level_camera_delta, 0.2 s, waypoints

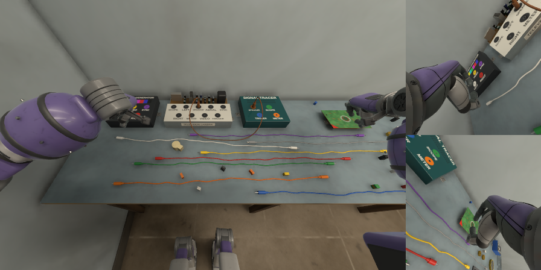R 550 369 327, 47 88 0, 0 0 100, 8, tips 18 31 106, 18 64 107, 7 43 75, -10 40 66. L -276 369 328, -47 88 0, 0 0 -100, 8, tips 18 -31 106, 18 -63 108, 6 -43 74, -10 -40 66. Base. Head 0 55. Camera 1325, 0 82 57, 100 0 0

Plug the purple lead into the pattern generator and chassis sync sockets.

R501501500500500500501t500500500i500500500m500500500r500500500 L501500500500500500501t500500500i500500500m500500500r500500499 B499478500
